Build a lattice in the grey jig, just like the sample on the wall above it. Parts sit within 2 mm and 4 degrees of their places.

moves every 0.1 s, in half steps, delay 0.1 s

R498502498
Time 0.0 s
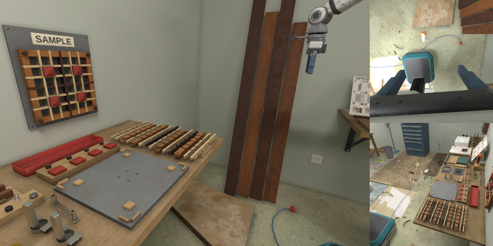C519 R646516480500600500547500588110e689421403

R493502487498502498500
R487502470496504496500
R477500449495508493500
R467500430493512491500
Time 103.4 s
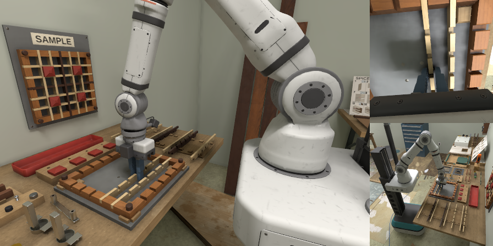C519 R465590379500600500588500453017e499445370

R500498500
R502486500
R502472500
R505450507
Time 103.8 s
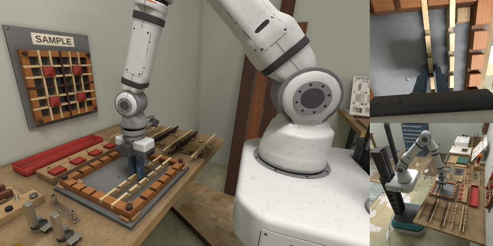C519 R466588379500600500588500453016e501443370

R510438517500500500503
R527450549
R544474579
R554494600
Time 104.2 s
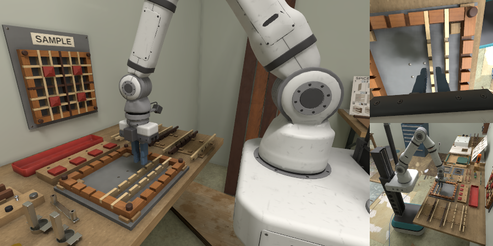C519 R470579387500600500588500453019e511437373

R557498605
R557500605
R557500607
R557500607
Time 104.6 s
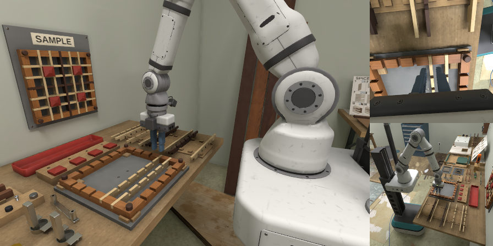C519 R482579408500600499588500453019e517437385

R557500605
R552500596
R545502585
R533510564
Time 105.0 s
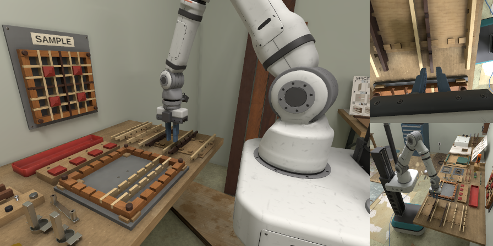C519 R492579427500600499588500453019e523438396

R524518543
R512516521
hold
hold
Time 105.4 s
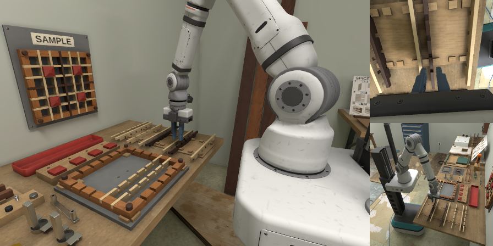C519 R495581433500600499588500453019e524440400

hold
R508508519
R518518538
R530528556
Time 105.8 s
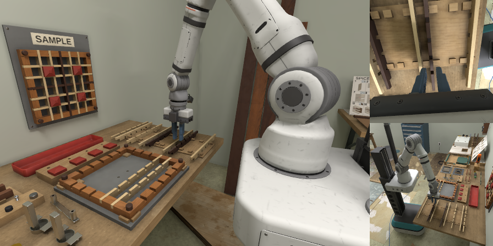C519 R497583436500600500588500453019e524442403

R534530560
R529532553
R520532540
R510528521
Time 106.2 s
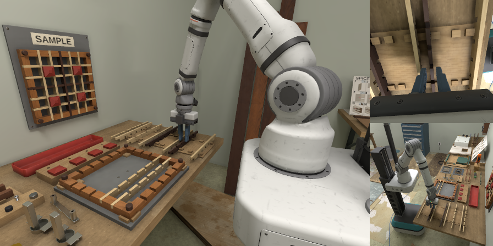C519 R502589447500600499588500453019e526447412

R505518509
R502508500
hold
hold
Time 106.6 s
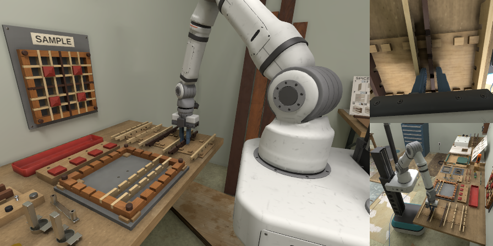C519 R503592448500600500588500453019e525449414

R500500500502500500481
hold
hold
hold
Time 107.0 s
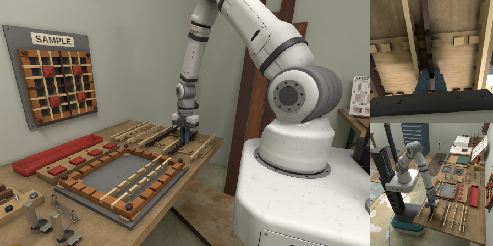C519 R503592448500600500588500453008e525449414

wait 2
R500498500
R500488500
R500474500
R498452498
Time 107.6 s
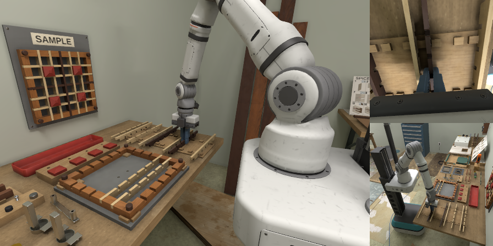C519 R503590448500600500588500453007e526447412

R495438491
R476440465
R454456437
R437476413
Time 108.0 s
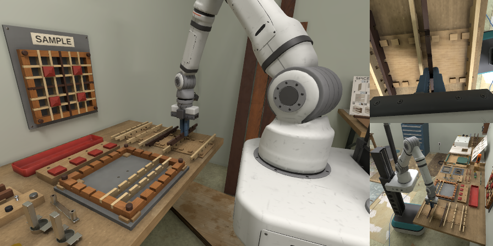C519 R500579444500600501588501453007e527440403

R432492404498500500500
R430500400
R430500400
R430500398
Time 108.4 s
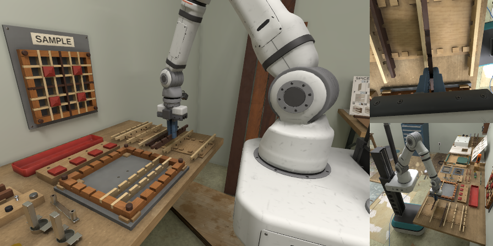C519 R486578425500600500588500453007e520438392

R430500398
R428500400
R426500402
R426500400
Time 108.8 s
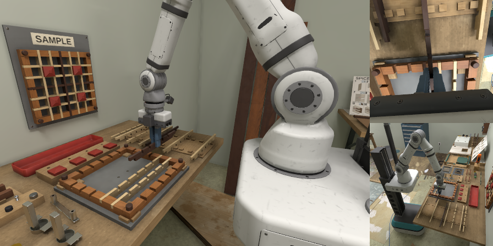C519 R472578405501600501588500453007e512438381

R430504402
R440514417
R454526437
R472534463
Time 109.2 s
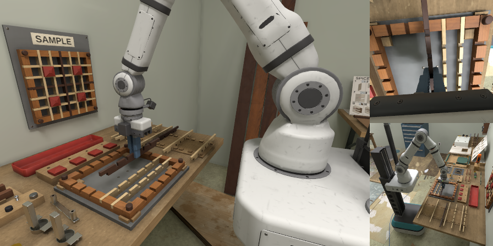C519 R460579387501600501588500453007e504441372

R488534481
R496522496
hold
hold
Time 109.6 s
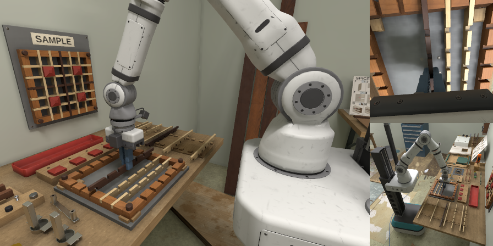C519 R457585383500600500588500453007e500444371

hold
R500502500
R500506500
R502510500
R502512500
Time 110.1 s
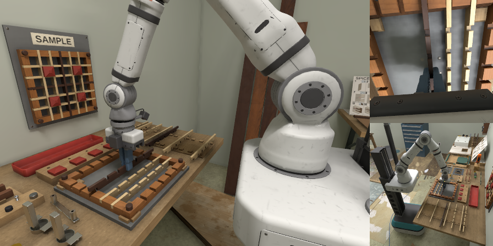C519 R457586383500600500588500453007e500445371

R500512500
R500512500
R500512500
R500512500
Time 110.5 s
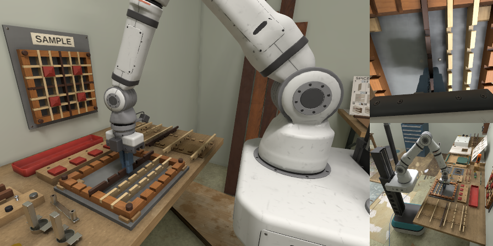C519 R457588383500600500588500453007e498447372

R500514500
R500514500
hold
hold
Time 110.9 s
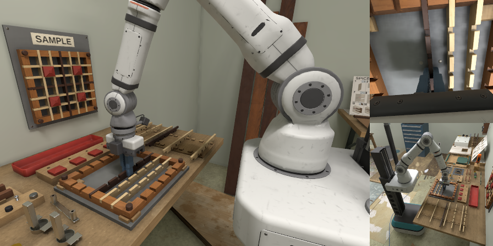C519 R457590383500600501588500453007e497448372

R500500500500500500500
hold
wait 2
R500500500500500500510
R500500500500500500509
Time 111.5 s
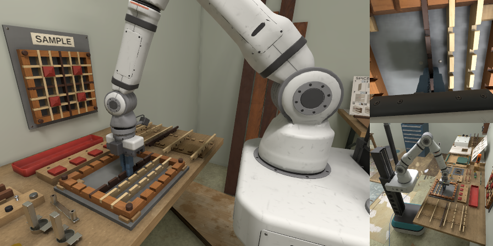C519 R457590383500600501588500453007e497448372

hold
hold
R500496500
R500484500498500500500
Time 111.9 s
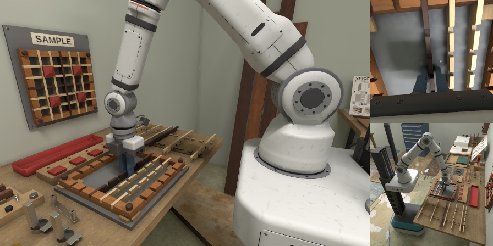C519 R457590383500600501588500453016e497448372

R500468502
R501446512
R497438528500500500503
R493454566
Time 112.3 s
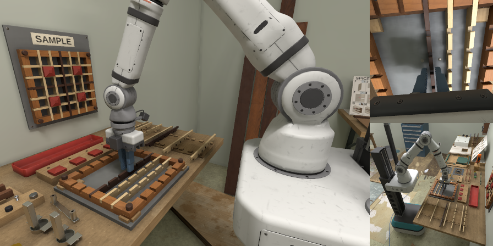C519 R457583385500600500588500453016e503443372

R487480599
R485498621
R485500623
R485498621
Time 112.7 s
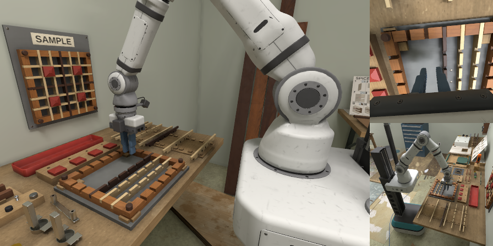C519 R454579404500600499588499453019e504445383

R485498621
R483500621
R485502621
R485500619
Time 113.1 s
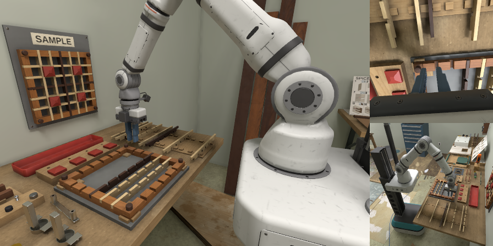C519 R451579428501600499588499453019e503452396

R486500617
R487500607
R488502593
R491510567
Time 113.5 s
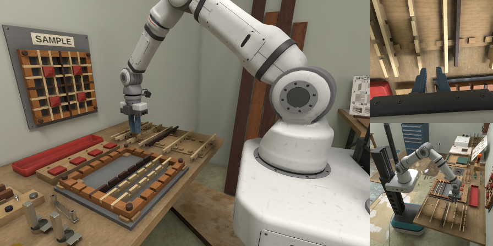C519 R448579451501600499588499453019e503461407

R493518544
R498516520
hold
hold
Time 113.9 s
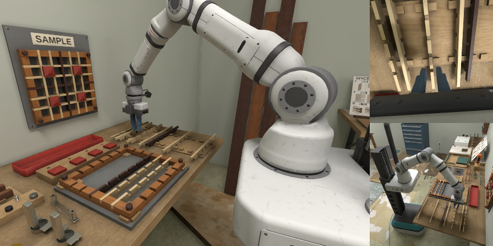C519 R447582459501600499588499453019e502465410

hold
R502500502
R508508517
R518516536
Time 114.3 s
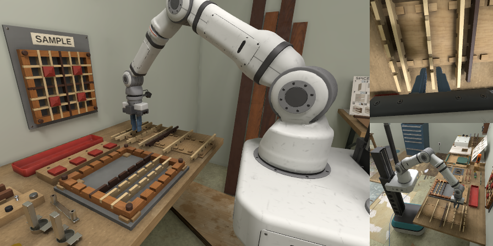C519 R447582459500600500588499453019e502466411

R529526553
R534530560
R529532551502500500500
R520532538
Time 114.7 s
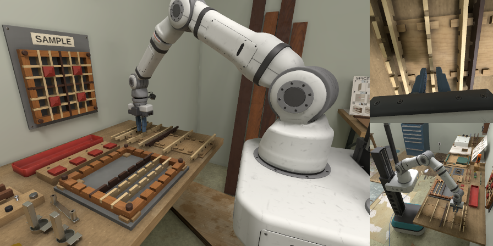C519 R453587469500600500588499453019e504471417

R510526521
R505518509
R502508502
hold
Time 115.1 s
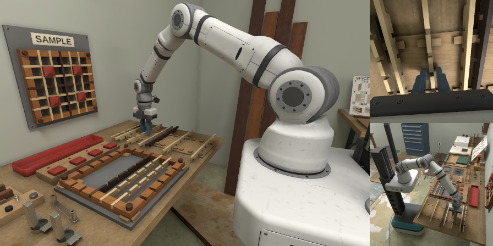C519 R455592473500600500588500453019e504474420

R500500500
R500500500500500500481
hold
hold
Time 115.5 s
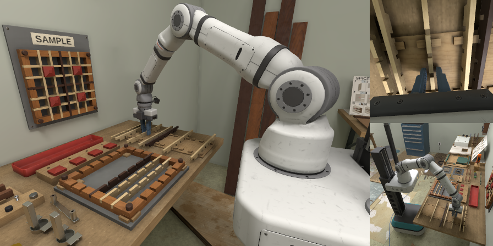C519 R455592473500600500588500453011e504474420

hold
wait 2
R500496500
R500488500
R500474498
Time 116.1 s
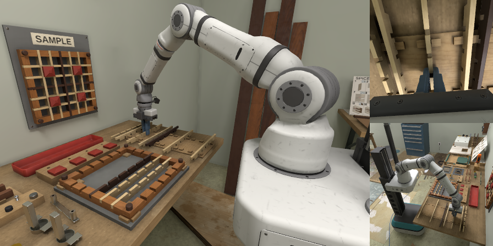C519 R455592473500600500588500453007e504474419

R500456498
R499440492
R498442464
R495452429
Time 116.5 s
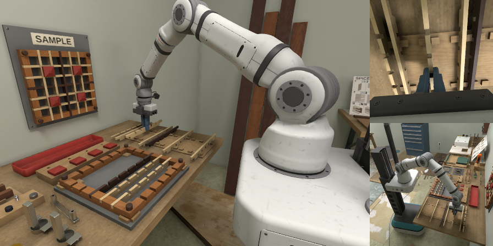C519 R455582472500600501588500453007e506467416

R492472401
R492488390
R492500387
R490500384
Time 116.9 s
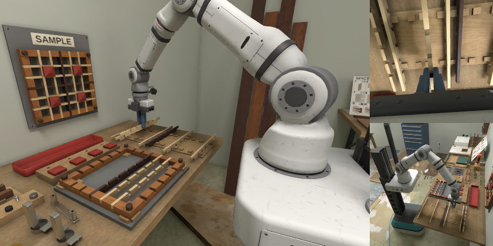C519 R453578453500600501588500453007e505456404

R490500384
R492500385
R492500385498500500500
R492498385
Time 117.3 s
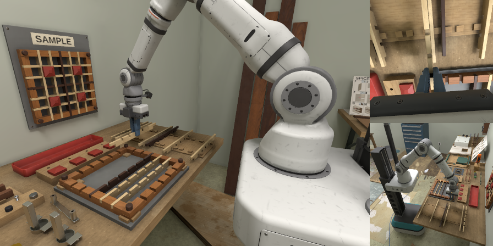C519 R452578430500600501588500453007e504450393

R490498384
R492500385
R490502384
R492504389
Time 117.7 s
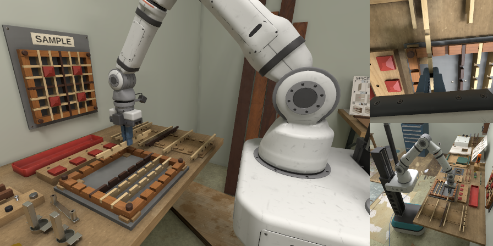C519 R450578407501600501588500453007e502446381

R492514405
R496526427
R496534457
R498532480
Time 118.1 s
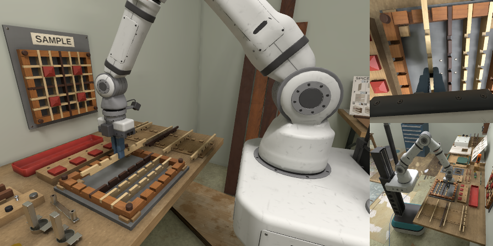C519 R449581389501600500588500453007e499446373

R499520494
hold
hold
hold
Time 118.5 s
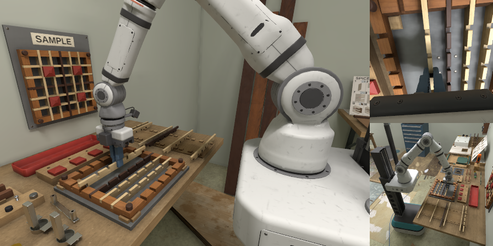C519 R448585388500600500588500453007e497448373

hold
R500500502
R500504502
R500508502
R500512502
R500512500
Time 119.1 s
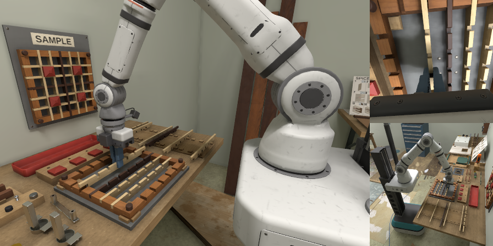C519 R448586388500600500588500453007e496449374

R502512500
R502512500
R500512500
R500514500
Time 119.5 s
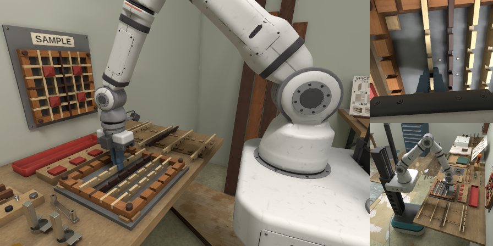C519 R448589388501600500588500453007e495451374

R500512500
R500510500
hold
hold
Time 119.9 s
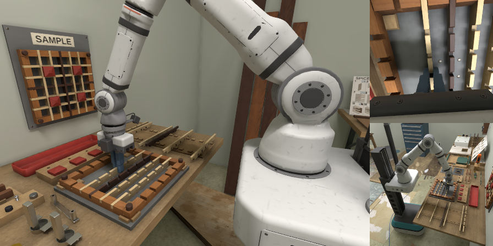C519 R448590388500600500588500453007e494451374

R500500500
hold
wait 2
R500500500500500500510
R500500500500500500509
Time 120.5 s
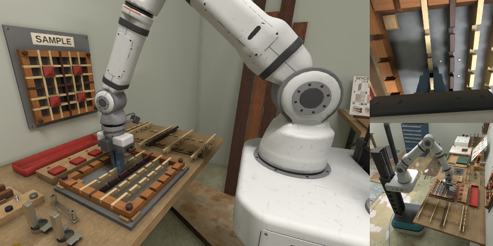C519 R448590388500600500588500453007e494451374

hold
hold
R500498500
R500486500
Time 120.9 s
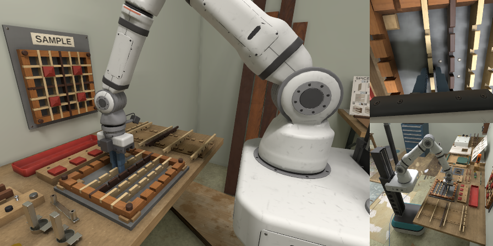C519 R448590388500600500588500453016e494451374

R500472500
R499450508
R496438522500500500503
R486450557
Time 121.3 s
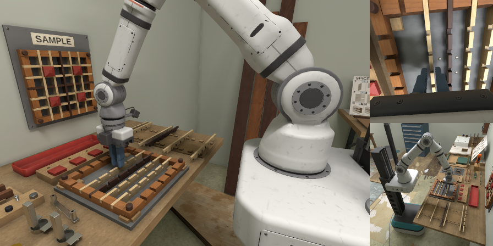C519 R448582390500600500588500453016e499447374

R476476590
R470496611
R470500615500500500503
R470498613500500500503
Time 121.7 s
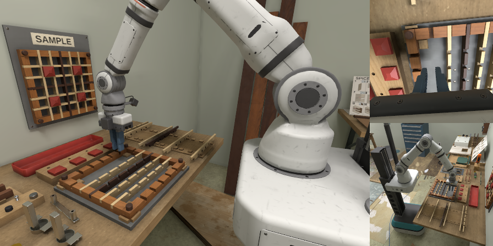C519 R442579409500600500588499453019e499450384

R470498613
R470500613
R470500613
R470500613
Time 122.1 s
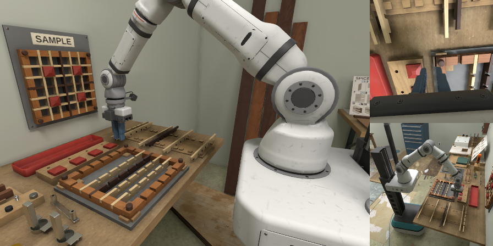C519 R436579432501600499588499453019e496459396

R470500613
R470500611
R470500611
R473500602
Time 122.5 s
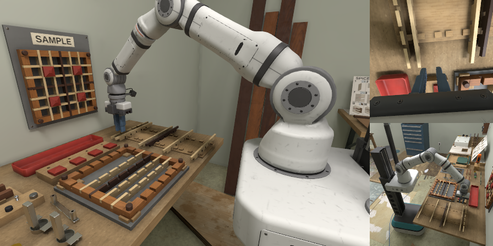C519 R430579455501600499588499453019e494472407

R477502588
R483508565
R487516543
R494514521
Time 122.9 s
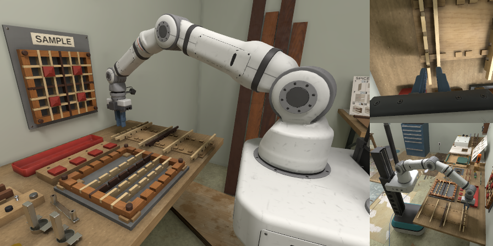C519 R427580469501600499588499453019e492485414

hold
R500500500
hold
hold
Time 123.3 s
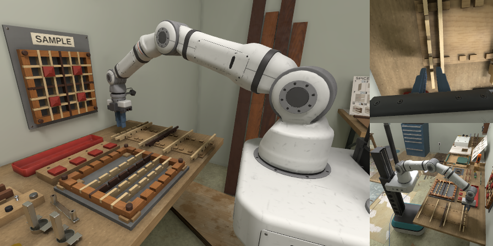C519 R426581470501600500588499453019e492487415

R510508517
R520518536
R530528556
R534530562
